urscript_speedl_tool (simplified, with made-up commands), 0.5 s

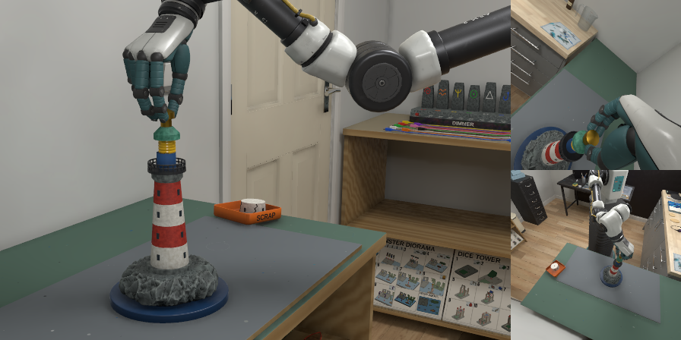R -128 123 913, 0 100 0, -49 0 -87, 17, tips 13 30 124, 24 62 125, 6 61 125, -10 41 61, -21 40 55. Base. Camera 1268, 0 22 97, 100 -1 0

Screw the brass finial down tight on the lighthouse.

speedl(in_tool([0.002, -0.004, 0.000, 0.00, 0.00, 2.04]), a=5)
rq_move(252)
set_thumb([0.002, 0.014, -0.008])
set_index([0.001, -0.006, -0.004])
set_middle([-0.001, -0.007, -0.004])
set_ring([0.001, 0.003, -0.008])
set_little([-0.002, 0.001, -0.005])
set_base([0.000, 0.000, 0.000])
